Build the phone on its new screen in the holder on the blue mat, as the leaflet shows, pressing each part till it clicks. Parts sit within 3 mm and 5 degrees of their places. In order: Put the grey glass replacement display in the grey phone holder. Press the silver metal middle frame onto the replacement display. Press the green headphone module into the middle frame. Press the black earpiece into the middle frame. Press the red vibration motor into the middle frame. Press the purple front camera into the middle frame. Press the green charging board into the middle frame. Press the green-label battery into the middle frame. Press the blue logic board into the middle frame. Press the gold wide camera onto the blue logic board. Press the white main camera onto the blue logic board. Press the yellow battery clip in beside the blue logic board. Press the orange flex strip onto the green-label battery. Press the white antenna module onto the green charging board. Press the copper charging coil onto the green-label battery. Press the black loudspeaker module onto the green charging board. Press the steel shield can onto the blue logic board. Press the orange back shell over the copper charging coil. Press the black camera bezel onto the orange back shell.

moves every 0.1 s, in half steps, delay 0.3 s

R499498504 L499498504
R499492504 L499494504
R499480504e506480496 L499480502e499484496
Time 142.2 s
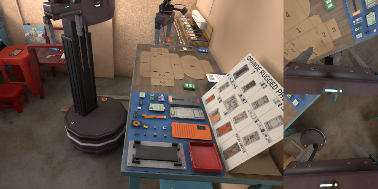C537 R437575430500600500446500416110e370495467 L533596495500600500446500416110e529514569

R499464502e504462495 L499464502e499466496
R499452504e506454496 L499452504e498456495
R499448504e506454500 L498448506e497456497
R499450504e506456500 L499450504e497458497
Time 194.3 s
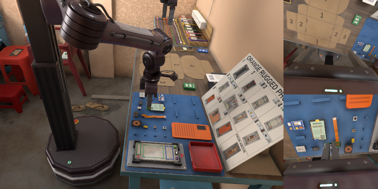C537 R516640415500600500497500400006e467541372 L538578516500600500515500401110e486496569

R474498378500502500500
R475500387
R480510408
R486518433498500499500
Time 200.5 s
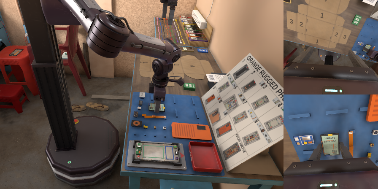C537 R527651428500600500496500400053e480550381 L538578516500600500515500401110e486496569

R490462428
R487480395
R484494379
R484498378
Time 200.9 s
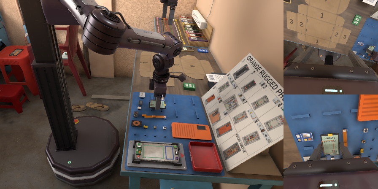C537 R526643424500600500496500400053e476546377 L538578517500600500515500401110e486496569

R484498379
R485496382
R486498386
R487500395
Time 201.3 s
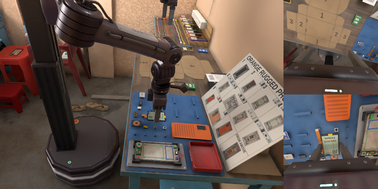C537 R523641399500600500496500400053e464539370 L538578516500600500515500401110e486496569

R486504414
R491510435
R493518466498500499500
R497520490
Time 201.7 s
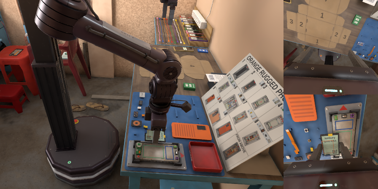C537 R521641373499600501496500400053e457534367 L538578516500600500515500401110e486496569

R497512501
hold
hold
hold
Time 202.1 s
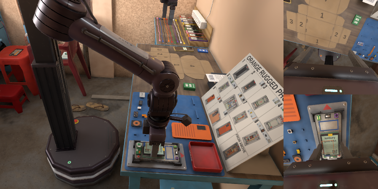C537 R520645364500600500496500400053e457535367 L538578516500600500515500401110e486496569

R497502501
R497508501
R497510503
R499508504
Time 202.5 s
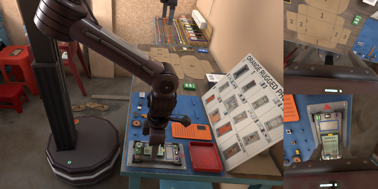C537 R519646364500600500496500400053e457535367 L538578516500600500515500401110e486496569

R496508501
R497512501
R497520501
R497524501
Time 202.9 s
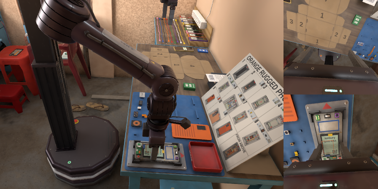C537 R519648364500600500496500400053e458536367 L538578517500600500515500401110e486496569

R496524501
hold
hold
hold
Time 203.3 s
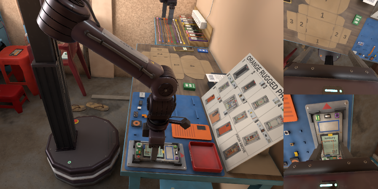C537 R520648364500600500496500400053e458537368 L538578517500600500515500401110e486496568

R497512501
R497502501500500500510
R497500501500500500506
hold
hold
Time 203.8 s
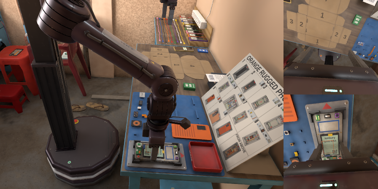C537 R520648364500600500496500400053e458537368 L538578517500600500515500401110e486497568

R496500505
hold
R497498501
R497488501
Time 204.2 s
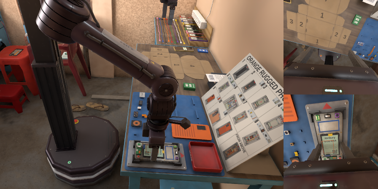C537 R520648364500600500496500400059e458536368 L538578517500600500515500401110e486496569

R498476506500500500510
R503464529
R508460556
R512474589
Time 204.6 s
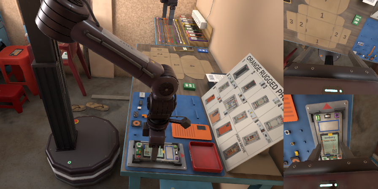C537 R519647364500600500496500400059e457536367 L538578516500600500515500401110e486496569

R518492617
R522498629e548522515
R521498631e556526522
R521496631
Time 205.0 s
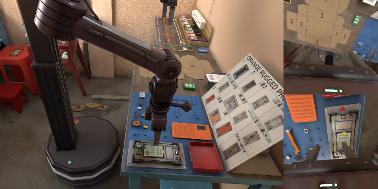C537 R522641379500600500496500400069e457535367 L538578516500600500515500401110e486496569

R517500631
R519500630
R519500630
R519500626
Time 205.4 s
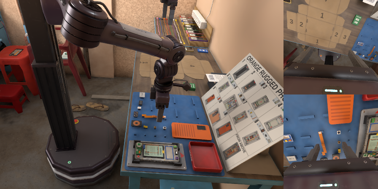C537 R527641408500600500496500400069e468540371 L538578517500600500515500401110e486496569

R518502617e568530565
R514518590e554524558
R507534562
R501536532
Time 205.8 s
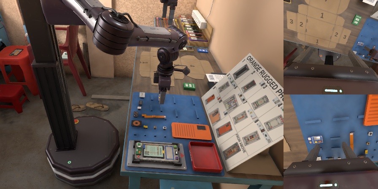C537 R532641436500600500496500400069e483549382 L538578517500600500515500401110e486496569

R499528510
R498514499
hold
hold
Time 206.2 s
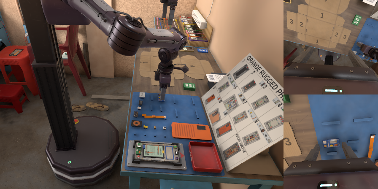C537 R534648448500600500496500400069e491554392 L538578517500600500515500401110e486496569

hold
R497506503
R497512503500498500500
R497512501
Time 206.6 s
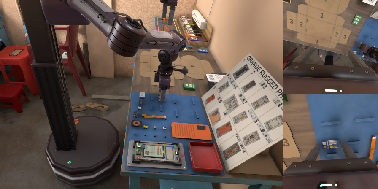C537 R534649447500600500496500400069e491555393 L538578516500600500515500401110e486496569

R497506501500500500485
hold
R497498501
hold
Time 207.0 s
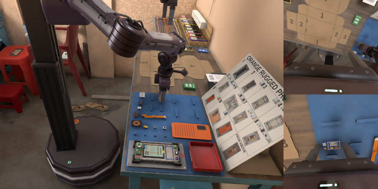C537 R534651447500600500496500400069e491556393 L538578516500600500515500401110e486496569

R497498501501500498494
hold
R497496501
R497486501
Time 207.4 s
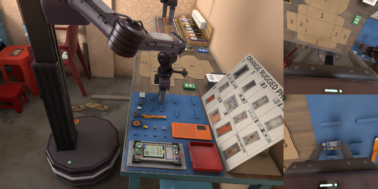C537 R534651448500600500496500400057e491556393 L538578516500600500515500401110e486496569

R499474497
R498456482
R497444461e491462473
R499458421e477452458
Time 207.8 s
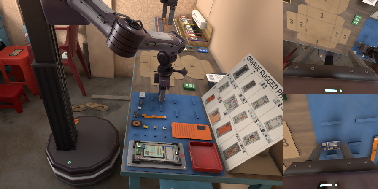C537 R534650447500600501496501400057e491556393 L538578516500600500515500401110e486496569

R498480387
R497492373
R497496372
R498498370
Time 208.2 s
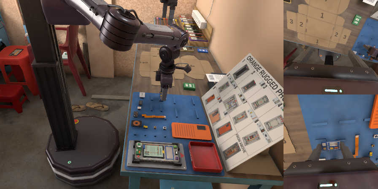C537 R534641434500600500496500400057e487548385 L538578517500600500515500401110e486496569

R499498372
R498498374
R498498374
R498498376498502499500
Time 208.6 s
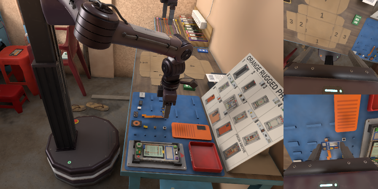C537 R534640405500600501496501400057e474542375 L538578516500600500515500401110e486496569

R499500385
R498506404
R498512429
R496520463
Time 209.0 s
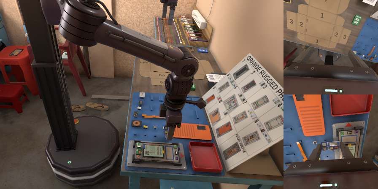C537 R534640377500600501496501400057e467539371 L538578516500600500515500401110e486496569

R498522489
R497512501
hold
R497498501
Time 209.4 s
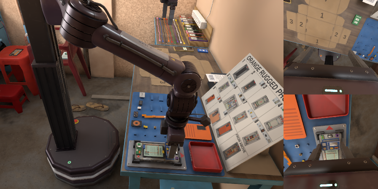C537 R534644363500600500496500400057e467540371 L538578516500600500515500401110e486496569

hold
hold
R499504504
R499510504500498500500
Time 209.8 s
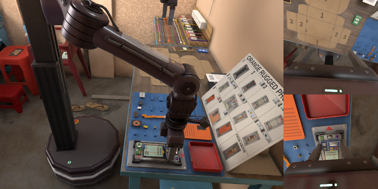C537 R534646363500600500496500400057e468541372 L538578517500600500515500401110e486496569

R497510501
R497506501500500500510
R497502501500500500506
hold
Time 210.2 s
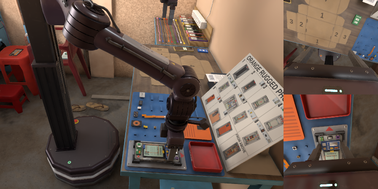C537 R534647363500600500497500400057e469542372 L538578516500600500515500401110e486496569

hold
hold
hold
R497498501
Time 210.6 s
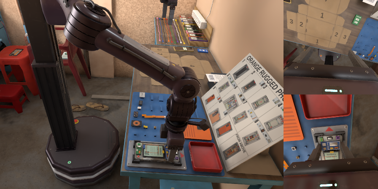C537 R534648363500600500497500400058e469542372 L538578517500600500515500401110e486496569

R497492501
R497486501
R497488501
hold
hold
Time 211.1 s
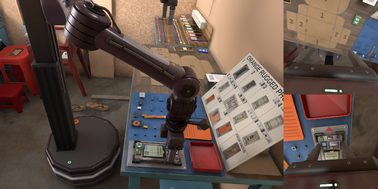C537 R534647363500600500497500400063e469542372 L538578516500600500515500401110e486496569

R499496504500500500460
R497498503500500500460
R497498501500500500460
hold
hold
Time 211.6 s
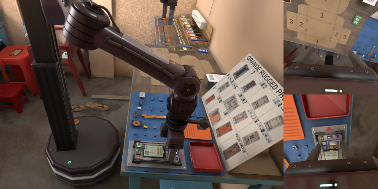C537 R534646363500600500497500400063e469541372 L538578516500600500515500401110e486496569

R497498501500500500460
R497498501500500500464
hold
hold
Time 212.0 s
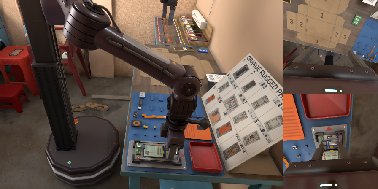C537 R534646363500600500497500400036e469542372 L538578516500600500515500401110e486496569

hold
hold
hold
R497500503
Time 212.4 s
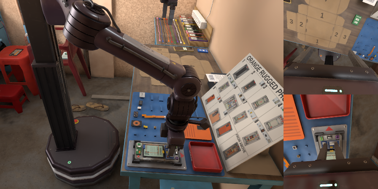C537 R534647363500600500497500400014e469542372 L538578516500600500515500401110e486496569

R497504503
R497508501
R497510501
R497514501
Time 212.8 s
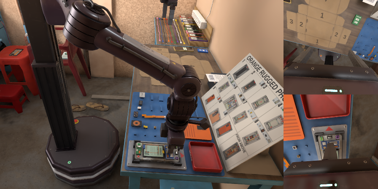C537 R534647363500600500497500400000e469542372 L538578516500600500515500401110e486496569

R497520501
R497526501500500500500
R497530501
R497532501
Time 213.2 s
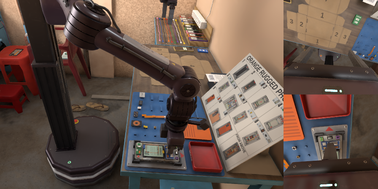C537 R534647363500600500496500400000e470542373 L538578517500600500515500401110e486496569

hold
hold
hold
hold
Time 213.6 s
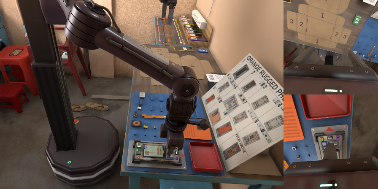C537 R534648363500600500496500400000e470543373 L538578517500600500515500401110e486496568

R496504501
R496480505500500500520
R489468526
R479468554
R466478581
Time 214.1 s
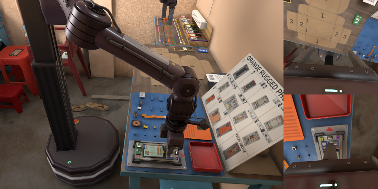C537 R534648363500600500496500400000e470543373 L538578517500600500515500401110e486497568

R464490600
R466500600e496494499
R470504589e506498502
R478514568e511504504
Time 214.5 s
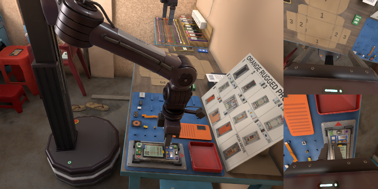C537 R531643374500600500496500400020e464539370 L538578516500600500515500401110e486496569

R482526549
R490526528
R494522511
R496512501
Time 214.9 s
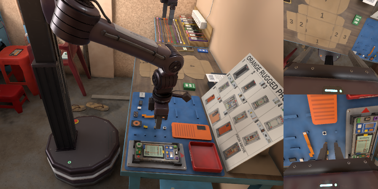C537 R524644393500600500496500400020e464538370 L538578517500600500515500401110e486496569

hold
hold
R497504501
R499510502
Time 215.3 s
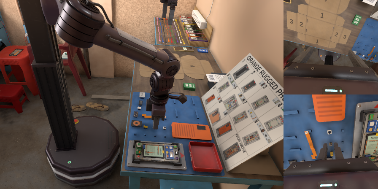C537 R523649396500600500496500400020e466540371 L538578516500600500515500401110e486496569

R500510500
R498506499500500500487
hold
hold
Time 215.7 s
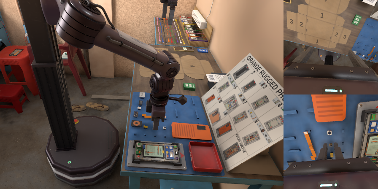C537 R523651396500600500496500400020e466540371 L538578516500600500515500401110e486496569

hold
hold
hold
R499498502500500500497
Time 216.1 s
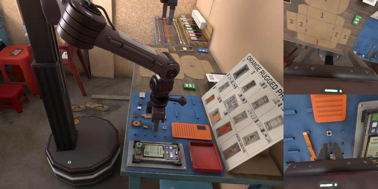C537 R523651396500600500496500400019e466541371 L538578516500600500515500401110e486496569

hold
R497496501
R497486501
R499474497
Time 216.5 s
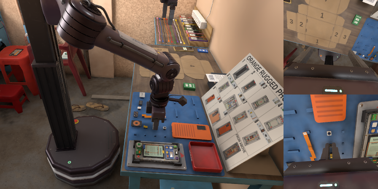C537 R523651396500600500496500400008e466541371 L538578516500600500515500401110e486496569

R503460480
R512454455
R523468423
R531488403
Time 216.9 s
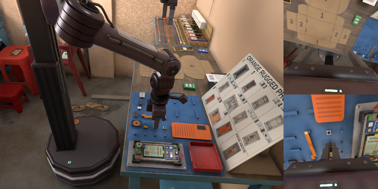C537 R524648395500600500496500400008e465540370 L538578516500600500515500401110e486496569

R530498405
R523504425
R511510457
R502514482
